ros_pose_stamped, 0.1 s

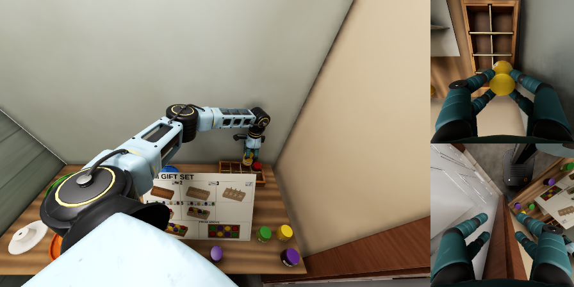R 261 -229 497, 0 0 -100, 0 100 0, 45, tips 19 -31 131, 19 30 131, -19 30 131, -19 -30 131. L 586 224 155, 0 0 -100, 80 60 0, 21, tips 19 19 130, 19 -19 130, -19 -18 131, -19 18 131. Base. Head 40 45. Camera 114 52 705, 54 45 -71, 64 -77 0
right_pose: {position: {x: 0.2610, y: -0.2287, z: 0.4969}, orientation: {x: 0.000, y: -1.000, z: 0.000, w: 0.001}}
right_gripper: {position: 0.0453}
right_thumb: {thumb_x: 0.0186, thumb_y: -0.0310, thumb_z: 0.1309}
right_index: {index_x: 0.0186, index_y: 0.0304, index_z: 0.1313}
right_middle: {middle_x: -0.0186, middle_y: 0.0304, middle_z: 0.1313}
right_ring: {ring_x: -0.0186, ring_y: -0.0304, ring_z: 0.1313}
left_pose: {position: {x: 0.5856, y: 0.2241, z: 0.1550}, orientation: {x: 0.445, y: 0.895, z: 0.001, w: 0.001}}
left_gripper: {position: 0.0214}
left_thumb: {thumb_x: 0.0189, thumb_y: 0.0190, thumb_z: 0.1301}
left_index: {index_x: 0.0186, index_y: -0.0186, index_z: 0.1303}
left_middle: {middle_x: -0.0186, middle_y: -0.0178, middle_z: 0.1305}
left_ring: {ring_x: -0.0186, ring_y: 0.0183, ring_z: 0.1306}
base: {forward: 0.0000, left: 0.0000, turn_left: 0.000}
head: {pan: 0.698, tilt: 0.785}

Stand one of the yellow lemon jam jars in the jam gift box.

right_pose: {position: {x: 0.2608, y: -0.2288, z: 0.4969}, orientation: {x: 0.000, y: -1.000, z: 0.000, w: 0.001}}
right_gripper: {position: 0.0452}
right_thumb: {thumb_x: 0.0186, thumb_y: -0.0306, thumb_z: 0.1310}
right_index: {index_x: 0.0186, index_y: 0.0308, index_z: 0.1313}
right_middle: {middle_x: -0.0186, middle_y: 0.0308, middle_z: 0.1313}
right_ring: {ring_x: -0.0186, ring_y: -0.0308, ring_z: 0.1313}
left_pose: {position: {x: 0.5852, y: 0.2242, z: 0.1504}, orientation: {x: 0.445, y: 0.895, z: 0.003, w: 0.000}}
left_gripper: {position: 0.0064}
left_thumb: {thumb_x: 0.0187, thumb_y: 0.0093, thumb_z: 0.1271}
left_index: {index_x: 0.0186, index_y: -0.0020, index_z: 0.1235}
left_middle: {middle_x: -0.0186, middle_y: -0.0003, middle_z: 0.1236}
left_ring: {ring_x: -0.0186, ring_y: -0.0005, ring_z: 0.1227}
base: {forward: 0.0002, left: 0.0000, turn_left: 0.000}
